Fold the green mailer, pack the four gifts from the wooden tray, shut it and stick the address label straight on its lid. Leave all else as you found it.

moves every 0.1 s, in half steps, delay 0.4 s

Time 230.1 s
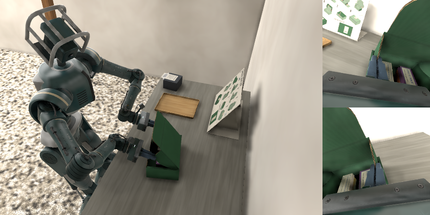C538 R498751466595526481479505402002e428702411 L506749521596526490490496401002e467719599

L499504502
hold
hold
R497500501501500503500
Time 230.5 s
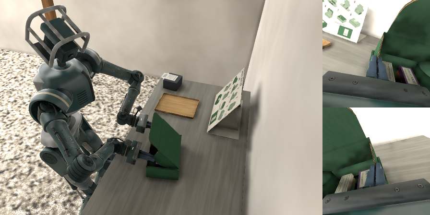C538 R497752466596522481480505402002e428704412 L505751521597522489490496401002e466720599

R484508500503496527500
R468516500504490556500
R458520501504486568500e477434472
R458518501505486570500
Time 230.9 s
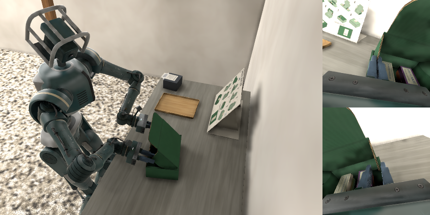C538 R497752466596523481480505402024e428704412 L505751521597521489490496401002e466720599

R475494488496486565500
R498462471487484557500
R512446460481482556500e500438500
R512440456479480560500e515446514
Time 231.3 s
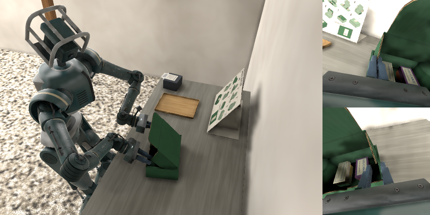C538 R492755466583554488485501401024e424695407 L505751521597522489490496401002e466720599

R522434459487468553540
R542430469507450532540
R556432480522440518540
R562432493527438513540
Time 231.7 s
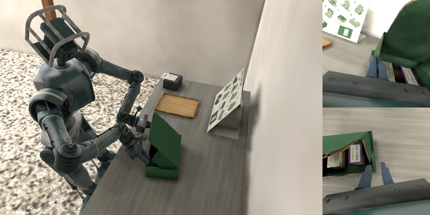C538 R490749460552585490499488401024e422681405 L505751521597521489490496401002e466720599

R555444525525438512540
R541462561525436512540
R530476583527436513540
R528482591527438513538
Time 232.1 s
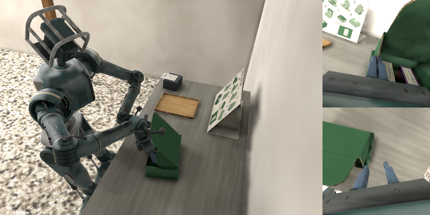C538 R498734453528596505536494407043e422674406 L505751521597522489490496401002e466720599

R527486592525438512500e582512585
R525486591525438512500
R518494592522446510500
R510508594517462507500
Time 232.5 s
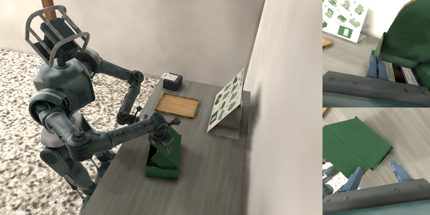C538 R507725464508594535574518436079e434675415 L505751521597522489490496401002e466720599

R499522569509480505500
R488530532502492501500
R480534507e489510475
R471538502e484514460
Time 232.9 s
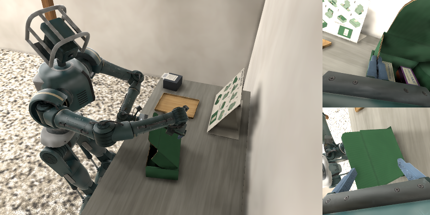C538 R512722485478584549591535480108e452679437 L505751521597522489490496401002e466720599

R471542502e484518465
R478546501e488518477
R488550500500500500500
R498554499 L503498499
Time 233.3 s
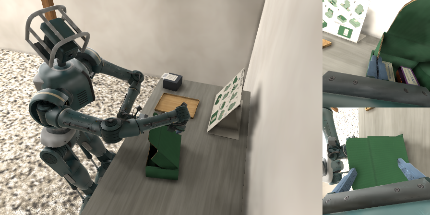C538 R510728495472582550592538490108e454683442 L505751521597522489490496401002e466720599

R508552498498500492491
R516544496497500477500
R516528496496500475500
R509514496
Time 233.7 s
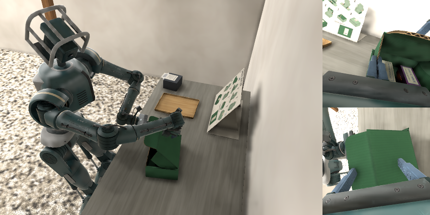C538 R505736495471581551592538490109e452687437 L505751521597522489490496401002e466720599

hold
hold
hold
hold
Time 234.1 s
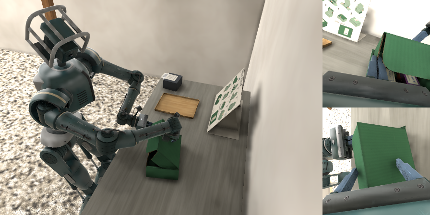C538 R506744495480584550595529490101e450690434 L505751521597523490490496401002e466720599

hold
L500498500497500501522
hold
hold
hold
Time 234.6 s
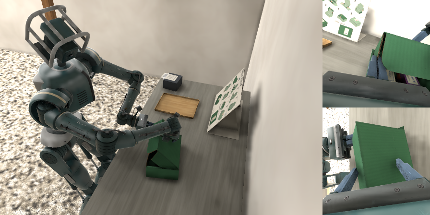C538 R507745495481585550596527490101e450690434 L505751521597523490490496401002e466720599

hold
hold
L489506498504500516500
L467514501509502545500
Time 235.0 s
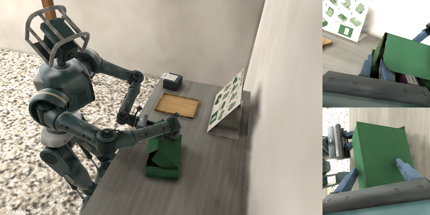C538 R506744495481585549596528490101e450690434 L505751522597523490490495401024e466720599

L449520505512502563500e505486512
L446524505513502568500e506486506
L460518509515508565500e506482510
L484508519519518555500e508470526
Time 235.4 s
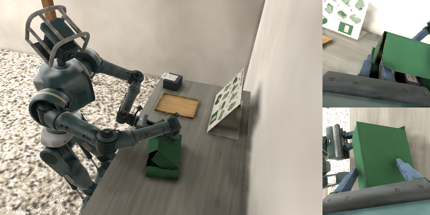C538 R506745495480585550596528490101e450690434 L503752521594532490490496401024e466720599

L505500526521526547500
L513498529521528543500
L513500526521526543500
L513500526521526543500
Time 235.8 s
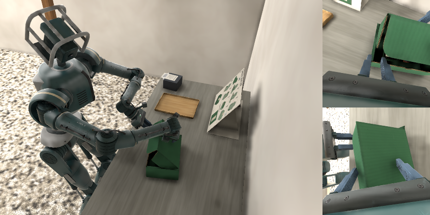C538 R506745495481585549596527490101e450690434 L493756523568573491486502401024e467717602

L518500520516536532540
L527502509501552514540
L533506499491560504540
L536506498488562500540
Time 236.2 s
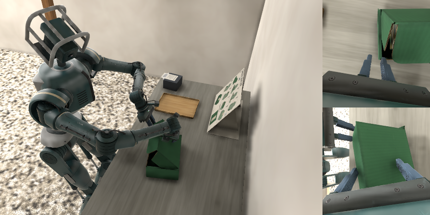C538 R506745495481585549596527490101e450690434 L495755529538592494463509407024e469709608

L537506496488564497533
L537506496486564496500
L535508492488564497500
L532512489488564497500
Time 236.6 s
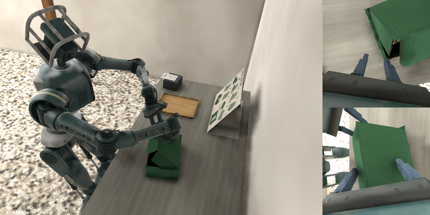C538 R506745495481585549596527490101e450690434 L501756530524596483430504429046e468706612

L528514484487564499500
L520516477488564497500
L510522478490550497500e508508467
L504528489
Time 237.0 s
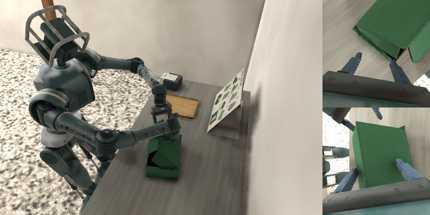C538 R506745495481585549596527490101e450690434 L509757529511593464405500470075e466707616

L502532497500506500500
L498532499
L499522497
L500524500
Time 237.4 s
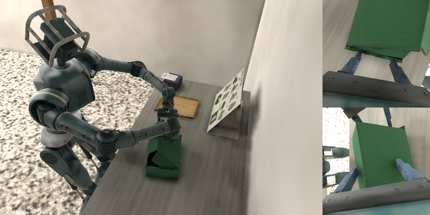C538 R506745495481585549596527490101e450690434 L513761525495589455401500510075e468709609

hold
hold
R498516496497504485497
R491528495496506472500
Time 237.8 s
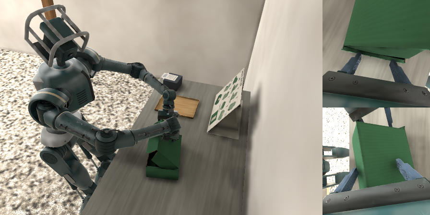C538 R506745495481585549596527490101e450690434 L513764524494588454401499511075e468711607

R493526496496504472491
R502522497496502475485e480496472
R506520497497500477500e484494479
R508518495497500477492
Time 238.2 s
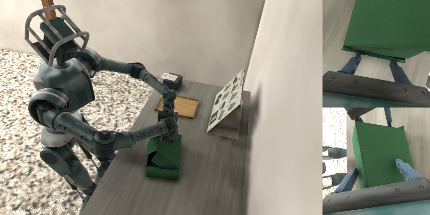C538 R505747495488587549597520488098e449690432 L513764524494588453401499511075e468711607

R510516494498500480500
R510514494496500484500
R508510498497500489500
hold
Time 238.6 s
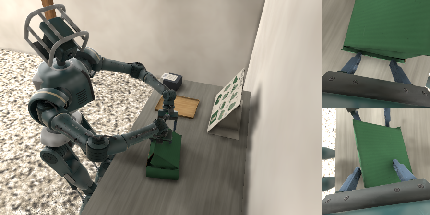C538 R504750495505588547599502487080e444690424 L513764524494588453401499511075e468711607

hold
R503516499497500485500
R497528501496498472500
R495530501496498475500
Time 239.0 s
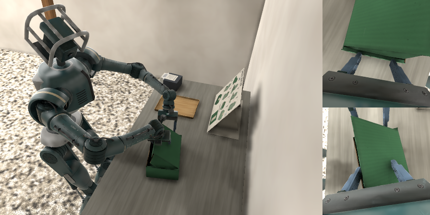C538 R505752495513588546599492487076e441690422 L513764524494588453401499511075e468711607

R496524500498498483507
R494522499498500487500
R494518499
R496518500499500509496
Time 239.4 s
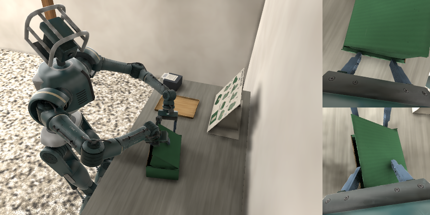C538 R504755495524586544597479488077e439691420 L513764524494588453401499511075e468711607

R496520500502500520500
R496516500502500517500
R498512499
hold
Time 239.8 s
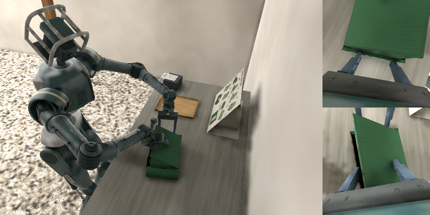C538 R503758495531584544595471488085e437692417 L513764524494588453401499511075e468711607

hold
hold
hold
R476506502502500513500e499492497
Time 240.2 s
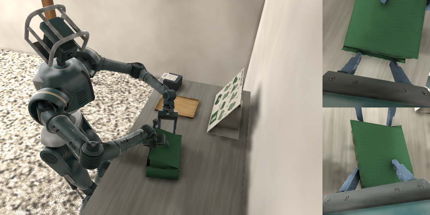C538 R502759495525586544597478488082e438693418 L513764524494588453401499511075e468711607

R458508505503502523500
R465514505503502530500
R480520502502500532500
R490524501501498522500
R495518501
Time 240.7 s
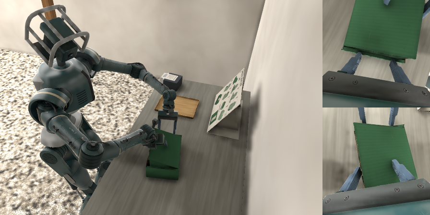C538 R499759496521587545598482488081e438692418 L513764524494588453401499511075e468711608

hold
hold
R503502499500500500500 L503502499500500500500
hold
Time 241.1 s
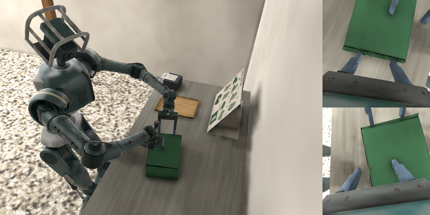C538 R495763496507588546599499487081e439694420 L513764524494588453401499511075e468711607

hold
hold
hold
R500466500 L500478500
R500438500 L500452500
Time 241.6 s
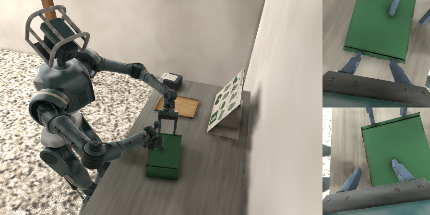C538 R495763496507588546599499488080e439694420 L513764524493588453401498512074e468711607

R500452500 L500438500
R500484500 L500444500
L500466500
L500490500
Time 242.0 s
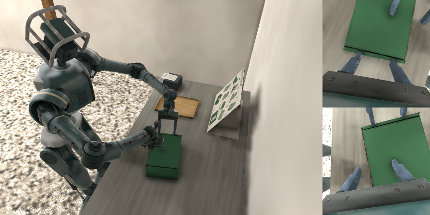C538 R495760496507588546599499487080e439693419 L513763524493588453401498511075e468711608

hold
hold
hold
hold
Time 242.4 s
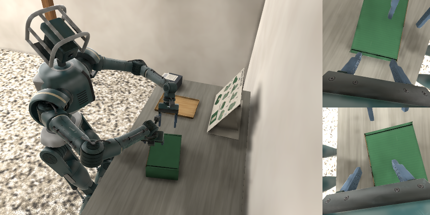C538 R495754496507588546599499487080e439690419 L513751524494588454401499511075e469706609

R499502502
hold
R499500502
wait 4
B500503500
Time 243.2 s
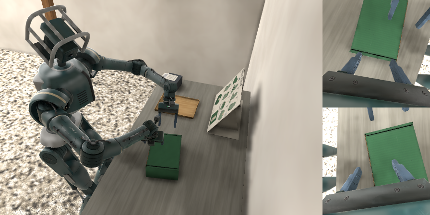C538 R495754496507588546599499487080e439690419 L513751524494588453401499511075e469706609

B500506500
B499510500
B499512500
B499515500
B499518500
B499521500
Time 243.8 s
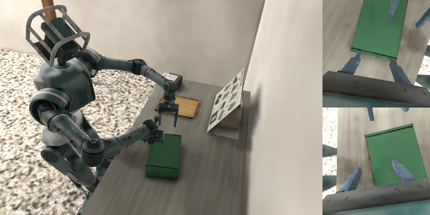C538 R495754498507588546599499487080e439690420 L513751526494588454401499511075e469706610

B499523500
B499526500
B498529500
B498531499
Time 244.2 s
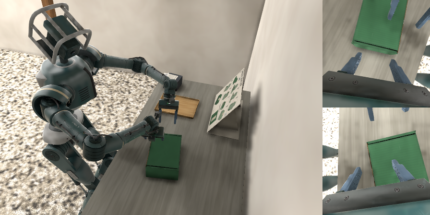C538 R496754505507588546599499487080e439690427 L514751533494588454401499511075e470706617

B498532499
B498533500
B498535500
B498536500
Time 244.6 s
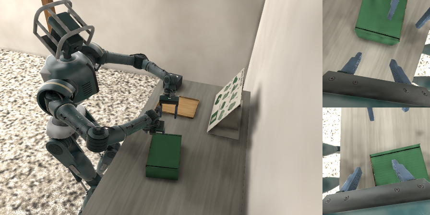C538 R497754517507588546599499487080e440690438 L515751545494588454401499511075e471706628

B498537500
B498538500
B498539500
B498538500
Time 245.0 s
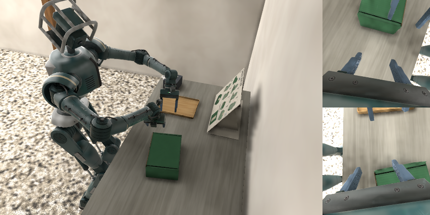C538 R498754532507588546599499487080e441690453 L516751560494588454401499512075e472706643

B498538500
B498538499
B498537499
B497536500
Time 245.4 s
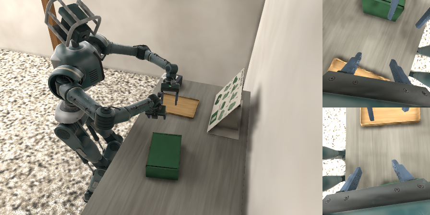C538 R499754549507588546599499487080e442690470 L517751577494588453401499511075e473706660

B497536500
R500500500 B498534500
B499533500
B499531500
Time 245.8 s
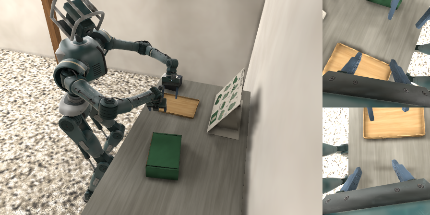C538 R500754566507588546599499487080e444690486 L518751594494588453401499512075e475706676

B498529500
B498527500
B498525500
B499522500
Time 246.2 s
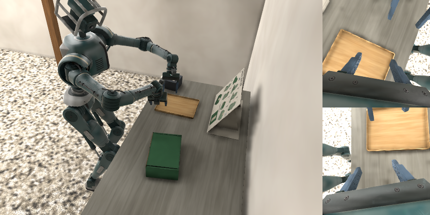C538 R502754581507588546599499487080e445690502 L520751609494588453401499512075e476706692

B499519500
B499516500
B499513500
B500511500
